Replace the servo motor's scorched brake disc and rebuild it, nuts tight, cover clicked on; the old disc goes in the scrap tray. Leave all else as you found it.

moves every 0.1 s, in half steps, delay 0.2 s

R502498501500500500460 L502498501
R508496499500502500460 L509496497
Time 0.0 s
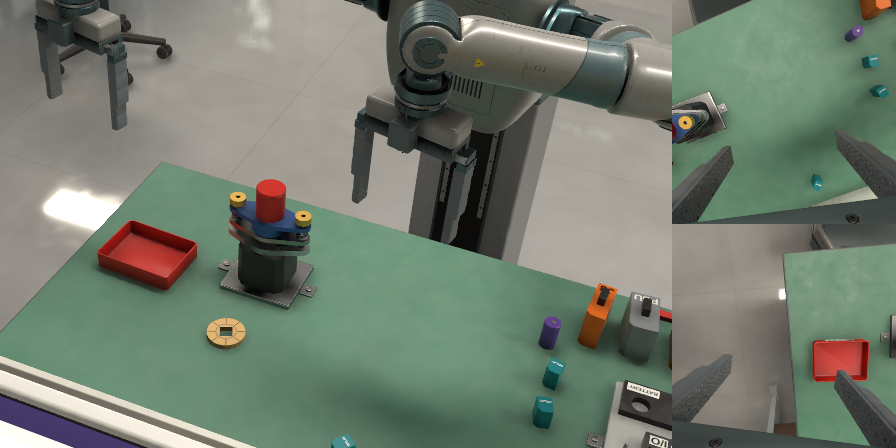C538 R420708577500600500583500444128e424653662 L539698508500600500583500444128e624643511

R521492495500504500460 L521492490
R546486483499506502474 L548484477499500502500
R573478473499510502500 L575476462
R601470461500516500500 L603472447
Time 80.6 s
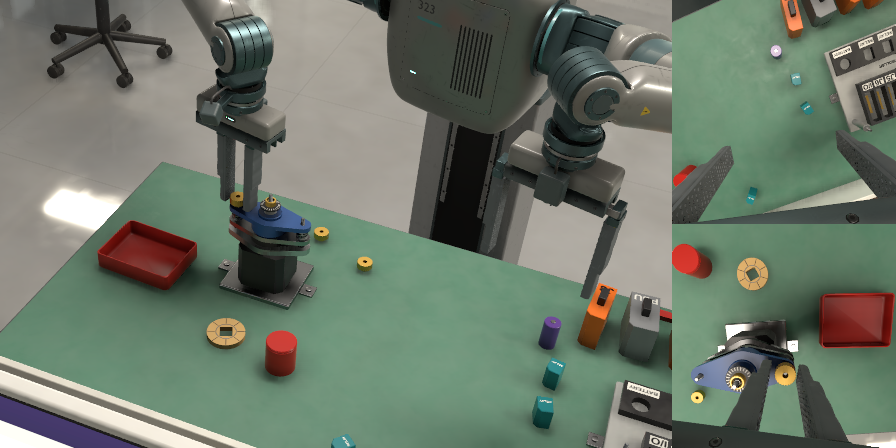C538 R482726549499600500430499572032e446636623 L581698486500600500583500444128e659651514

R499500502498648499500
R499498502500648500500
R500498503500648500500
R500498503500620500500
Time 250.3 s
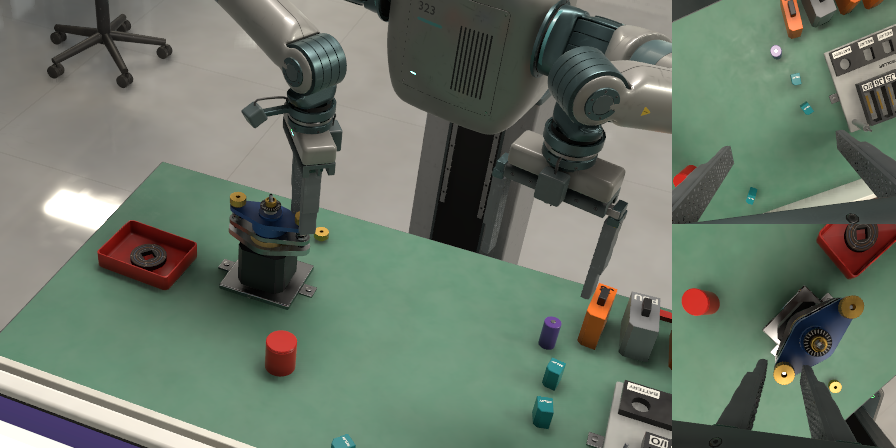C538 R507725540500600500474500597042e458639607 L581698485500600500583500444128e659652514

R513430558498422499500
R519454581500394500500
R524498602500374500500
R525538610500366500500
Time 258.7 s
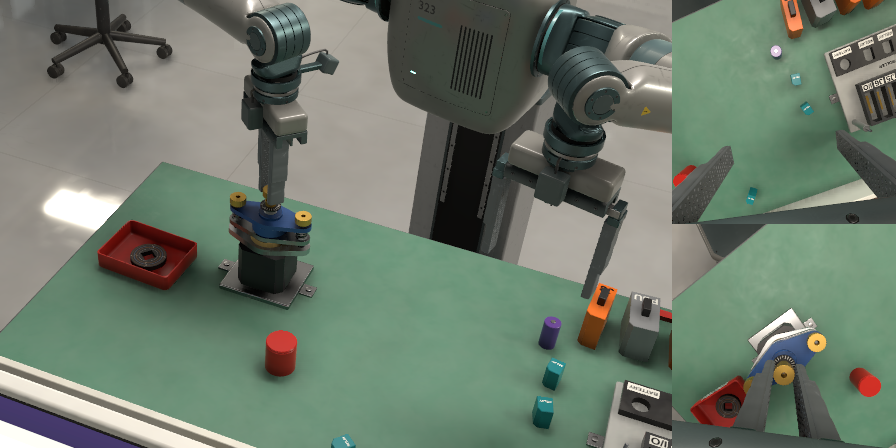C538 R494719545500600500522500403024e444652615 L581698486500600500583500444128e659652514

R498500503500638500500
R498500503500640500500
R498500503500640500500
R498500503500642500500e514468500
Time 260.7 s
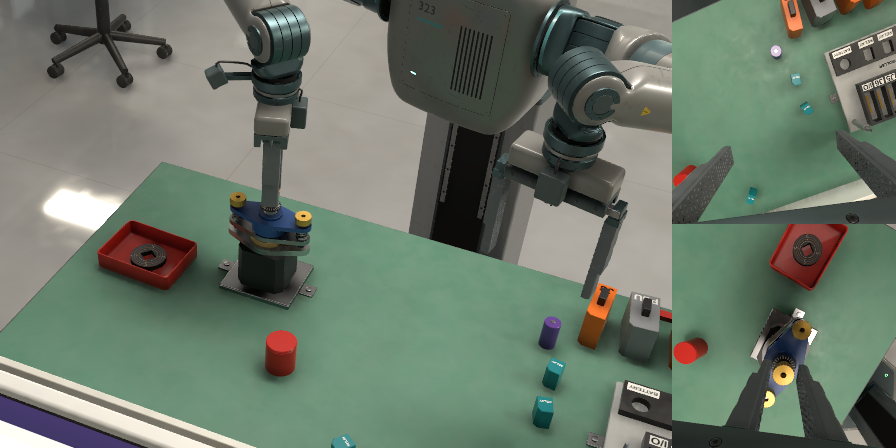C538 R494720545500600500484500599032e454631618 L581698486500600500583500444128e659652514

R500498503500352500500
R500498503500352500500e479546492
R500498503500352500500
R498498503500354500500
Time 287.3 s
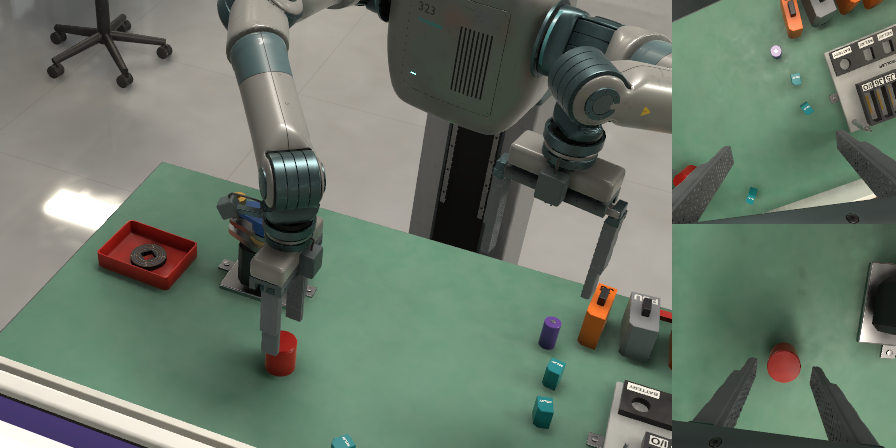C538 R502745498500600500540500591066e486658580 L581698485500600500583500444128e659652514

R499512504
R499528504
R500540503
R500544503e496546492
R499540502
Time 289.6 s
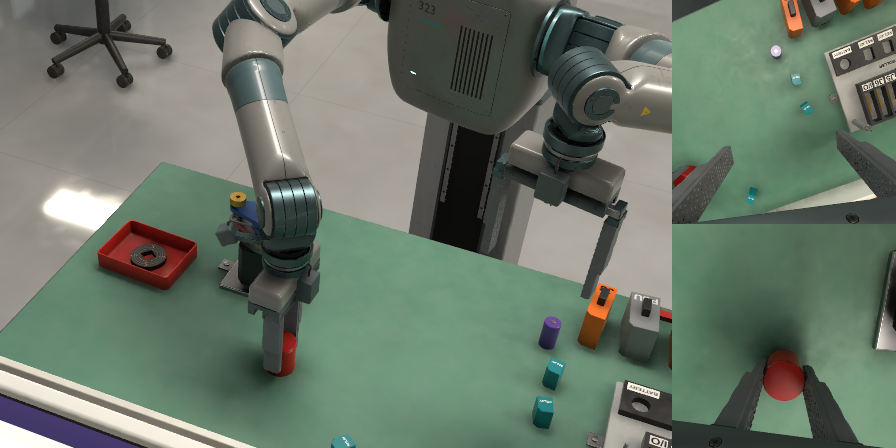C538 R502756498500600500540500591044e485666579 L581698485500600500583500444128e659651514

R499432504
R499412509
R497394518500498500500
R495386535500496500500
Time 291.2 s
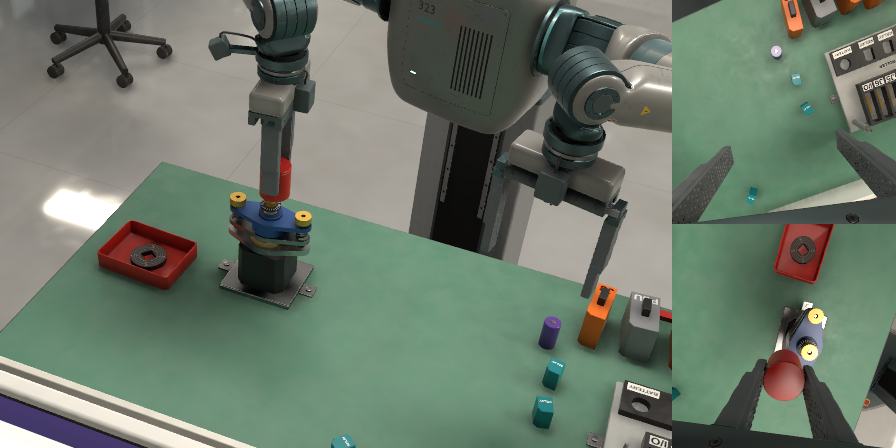C538 R495706539500600499525501597044e459624618 L581698486500600500583500444128e659651514

R497526518500498500500
R497516508
hold
hold
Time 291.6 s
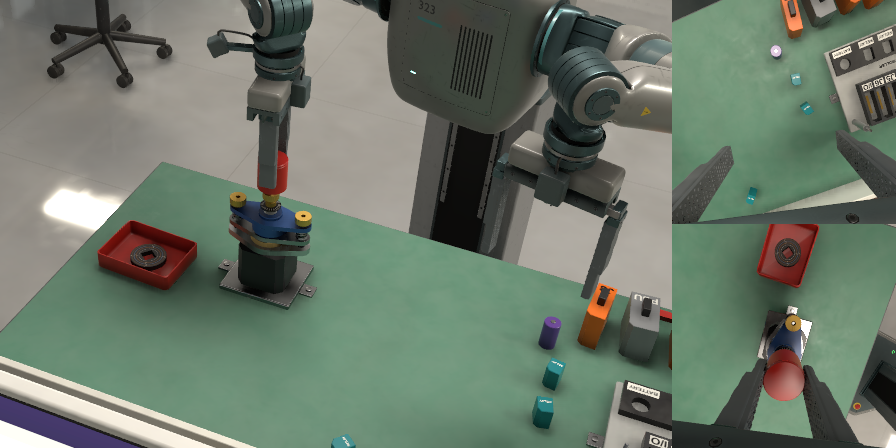C538 R494711545500600500524500597044e457624620 L581698485500600500583500444128e659652514

R500498503
hold
R500500503500500500490
R500504503
R499512502
R499526502
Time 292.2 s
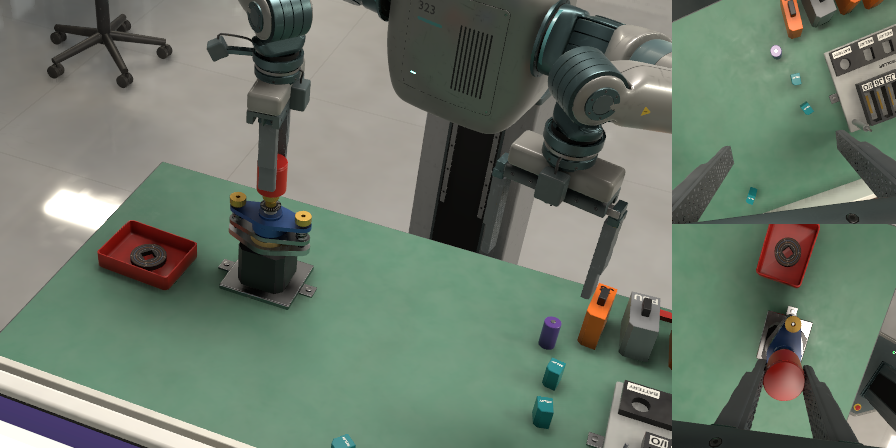C538 R494711545500600500524500597044e457625620 L581698485500600500583500444128e659651514

R498538503
R499544504
R500540503
R500530503
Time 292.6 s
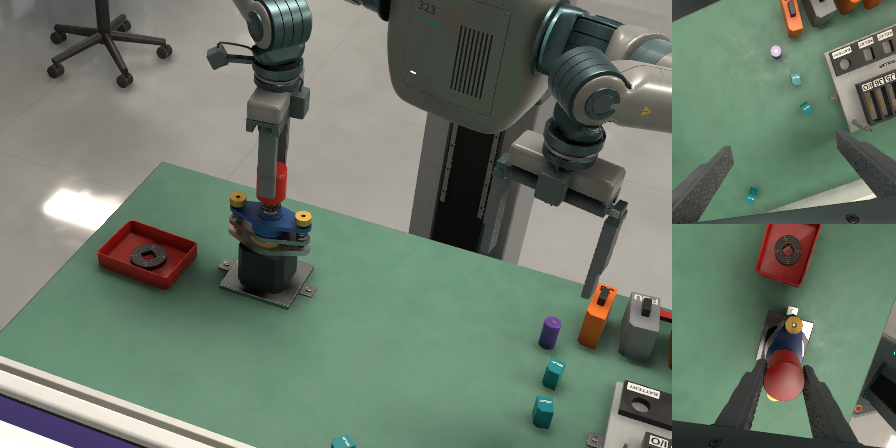C538 R494717545500600500524500597044e456627618 L581698485500600500583500444128e659651514

R500522503
R500516503
R499512504
R498512503
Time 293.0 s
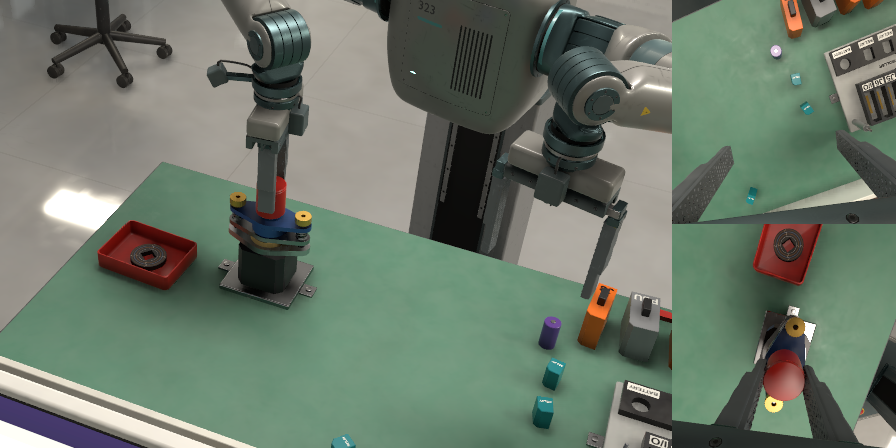C538 R494722545500600500524500597044e455629617 L581698485500600500583500444128e659651514

R498512503
R498516503
R498520503
R498524503
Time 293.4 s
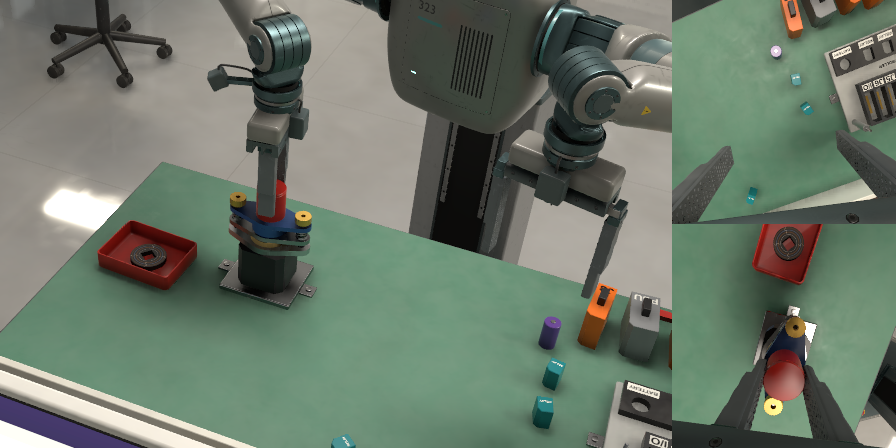C538 R494723545500600500524501597044e455630617 L581698486499600500583500444128e659651514

R499524502
hold
hold
R498516503
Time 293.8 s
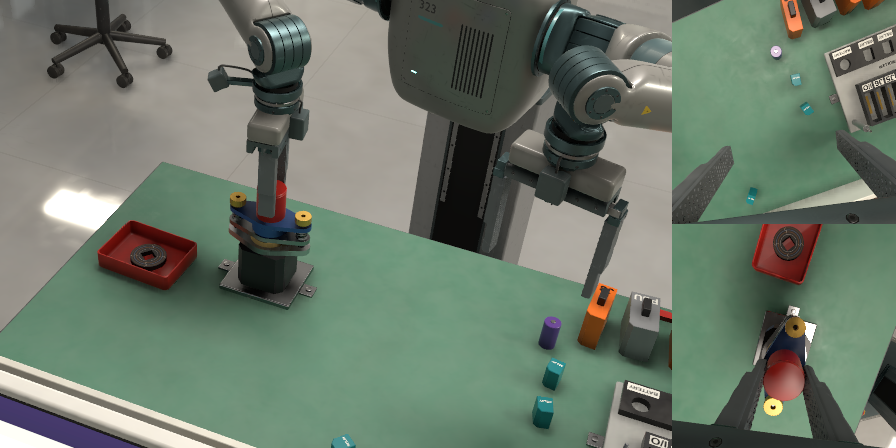C538 R494723545500600500524500597044e455630616 L582698486499600500583500444128e659651514

R498508503
R498502503
R498496503
R498494503
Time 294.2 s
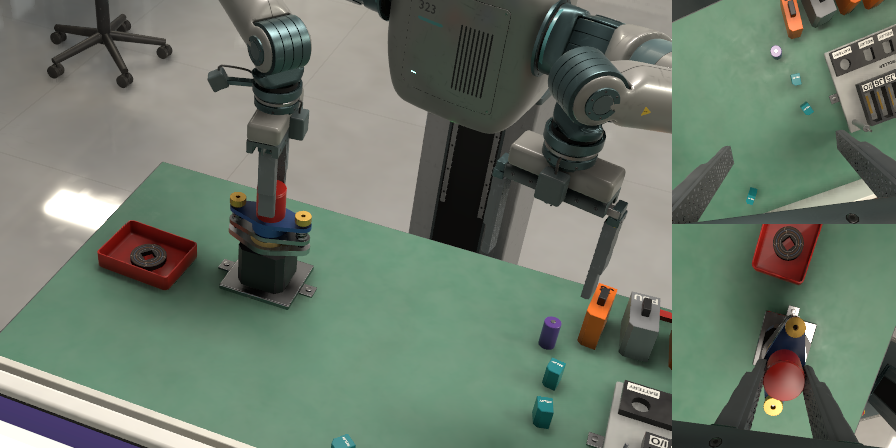C538 R494723545500600500524500597044e455630616 L581698485500600500583500444128e659652514

hold
hold
R499494502500500500522
hold
hold
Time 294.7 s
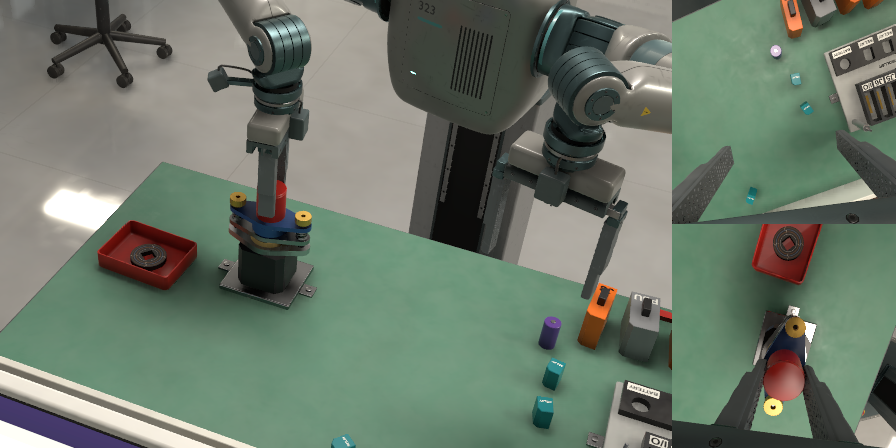C538 R494723545500600500524500597044e455630617 L581698485500600500583500444128e659651514

hold
R499498504500500500534
R499488504
R499472504
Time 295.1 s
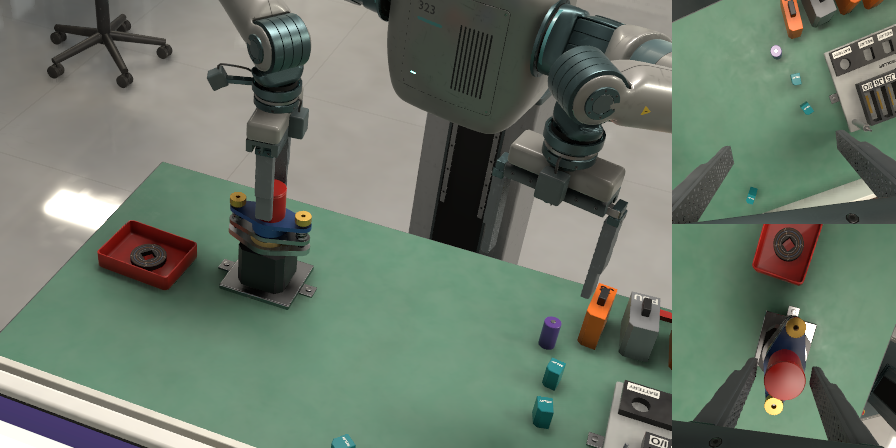C538 R494723545500600500524500597081e455629617 L581698486500600500583500444128e659651514

R500444503
R501418506
R502392511
R504378522
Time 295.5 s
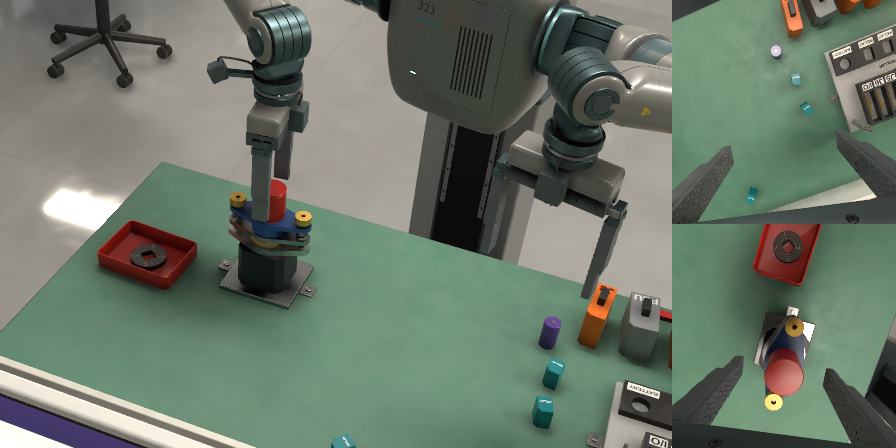C538 R494717545500600500524500597100e456626619 L581698485500600500583500444128e659651514

R508380537
R511396554
R514430564
R513466565e495474545
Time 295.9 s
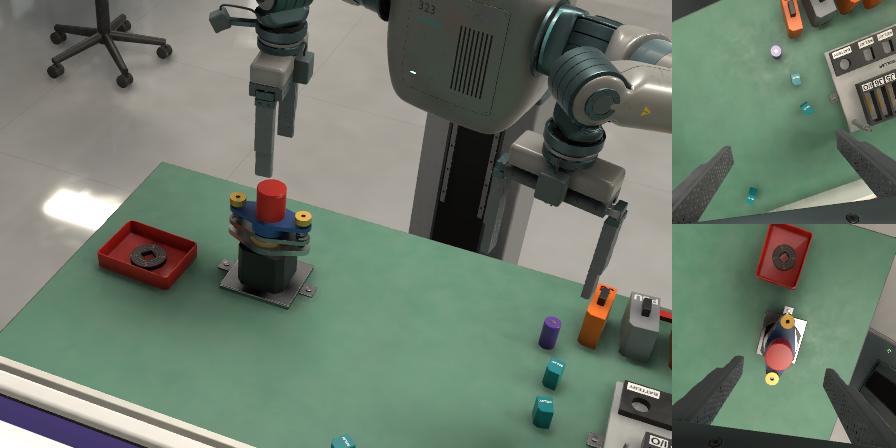C538 R495697549500600500524500597100e458617627 L581698486500600500583500444128e659651514

R511496551
R507510532
R504512515
hold
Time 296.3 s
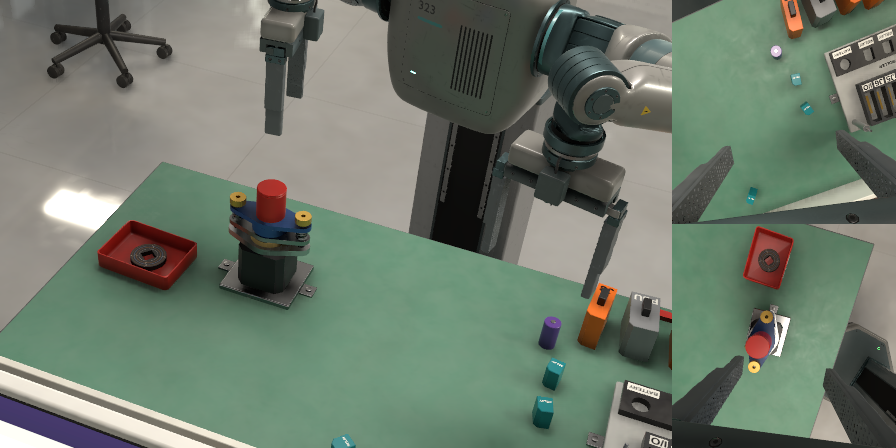C538 R498691559499600499524501597100e457614634 L581698486500600500583500444128e659652514

hold
hold
hold
hold
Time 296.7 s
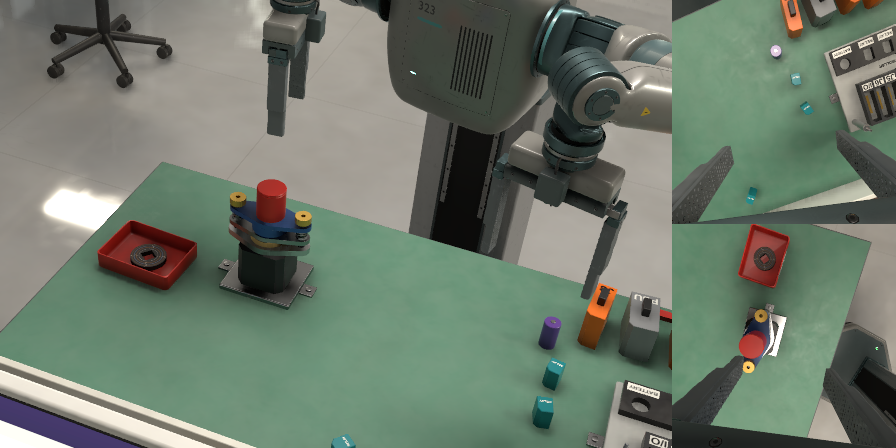C538 R498692560500600500524500597100e457614634 L581698486500600500583500444128e659652514

R498498503
R496500502
hold
hold
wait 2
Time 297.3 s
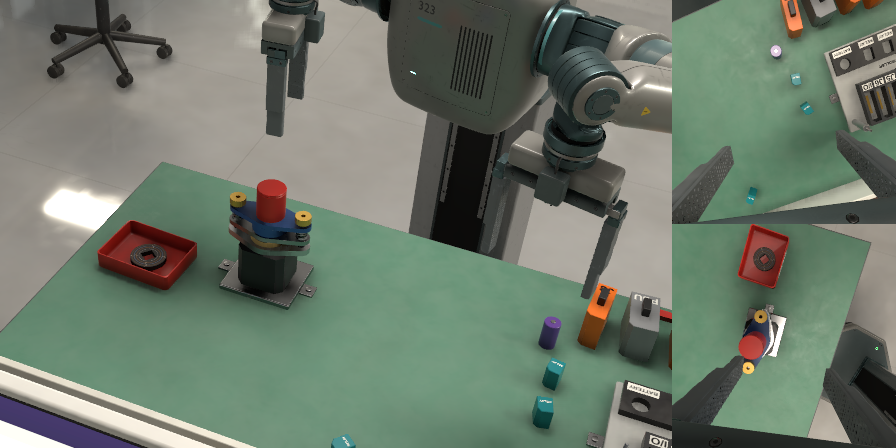C538 R498692559500600500524500597100e457614634 L581698486500600500583500444128e659652514

hold
hold
hold
hold
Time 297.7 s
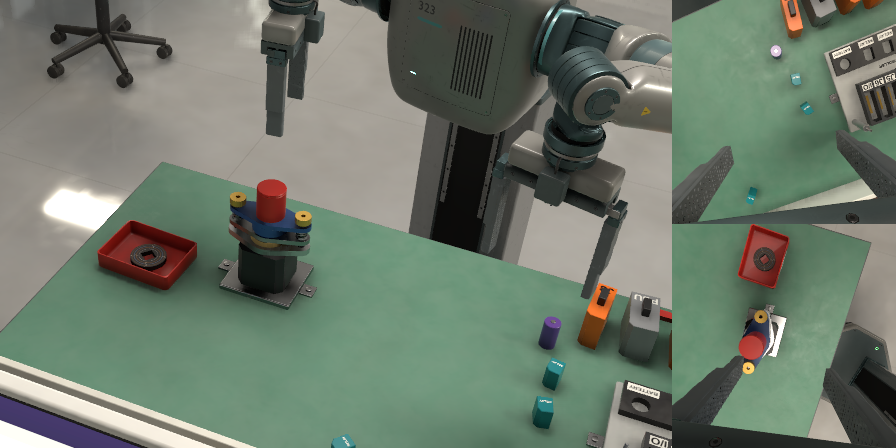C538 R498692559500600500524500597100e457614634 L581698486500600500583500444128e659652514

hold
hold
hold
hold
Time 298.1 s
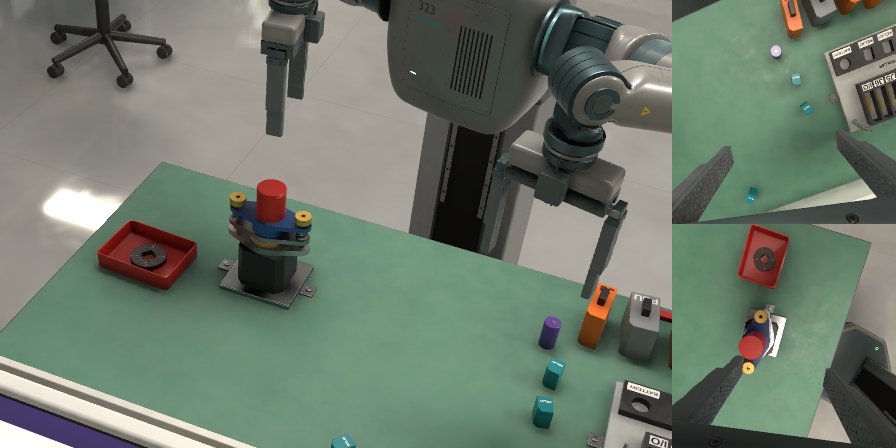C538 R498692559500600500524500597100e457614634 L581698486500600500583500444128e659652514

done
